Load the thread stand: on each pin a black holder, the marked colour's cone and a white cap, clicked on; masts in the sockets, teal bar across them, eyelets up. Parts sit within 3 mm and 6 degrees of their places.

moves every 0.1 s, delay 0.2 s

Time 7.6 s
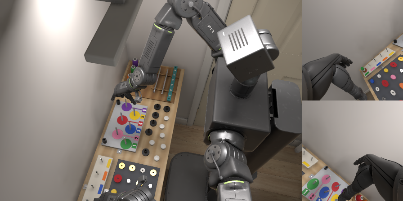C556 R475717394500600500402500522061t513489603i513589604m505536562r492534556l482532550e533614422 L473716290500600500598500478081t513510603i518411604m503411605r489410602l476412586e552653239

hold
hold
hold
hold
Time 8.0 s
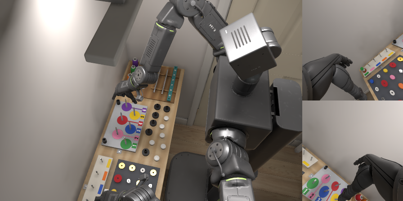C556 R476717395500600500402500522061t513489603i513589604m505536562r492534556l482532550e533614422 L474716291500600500598500478081t513510603i518411604m503411605r489410602l476412586e552653239

hold
hold
hold
hold
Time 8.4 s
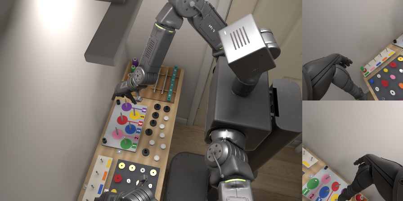C556 R476717395500600500402500522061t513489603i513589604m505536562r492534556l482532550e533614422 L474716291500600500598500478081t513510603i518411604m503411605r489410602l476412586e552653239

hold
R503501497497501499500
R506505490492503497500
R509511478484507494500
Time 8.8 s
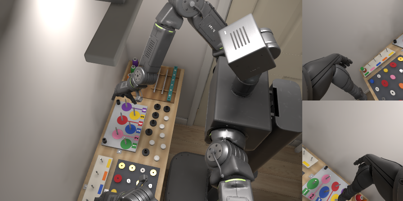C556 R476717394500600500402500522061t513489603i513589604m505536562r492534556l482532550e533614422 L473716291500600500598500478081t513510603i518411604m503411605r489410602l476412586e552653239

R513515465474512491500
R517516453465518486500
R520513444456524481500e476536535
R520505437449531475500e475546541
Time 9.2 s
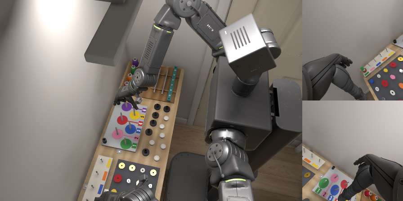C556 R478720387505599484405510528061t513489603i513589604m505536562r492534556l482532550e530617425 L474716291500600500598500478081t513510603i518411604m503411605r489410602l476412586e552653239

R517495436443537468500e476556547
R511483440439543461500e480565551
R500472452436549454500e486575553
R487465468434553446500e494582554
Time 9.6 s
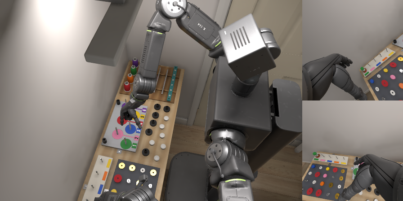C556 R484722365514571431425553540061t513489603i513589604m505536562r492534556l482532550e522631437 L473716291500600500598500478081t513510603i518411604m503411605r489410602l476412586e552653239

R480463485433553438500e503589551
R485466493430547432500
R494470494427540430500
R494474500424538428500e517592517
